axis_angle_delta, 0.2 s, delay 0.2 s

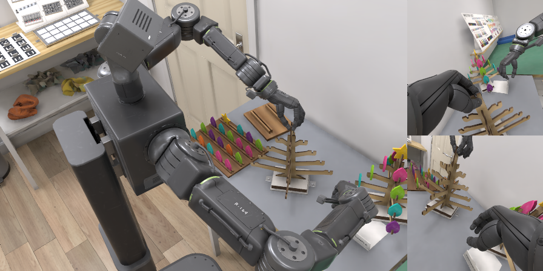R 450 -324 142, -10 28 -95, 78 61 11, 14, tips 12 28 104, 18 55 105, 4 55 105, -10 61 102, -23 63 92. L 465 -103 259, -14 -41 -90, -76 63 -17, 0, tips 12 -34 103, 18 -46 106, 3 -47 105, -10 -61 102, -23 -63 92. Base. Camera -121 -842 1139, 28 67 -69, 87 -48 -13

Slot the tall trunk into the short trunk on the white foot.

right position: 0.0 0.0 0.0; thumb: 0.0 0.0 0.0; index: -0.1 0.1 0.0; middle: 0.0 0.0 0.0; little: 0.0 0.0 0.0
left position: 0.1 0.2 -0.8; rotation: 0.10 0.74 -0.67 0.8; gripper: 0.0; thumb: 0.1 -0.9 -0.3; index: 0.0 0.7 -0.2; middle: 0.0 0.5 -0.2; ring: 0.0 -0.1 0.0; little: 0.0 0.0 0.0
base: 0.0 0.0 0.0
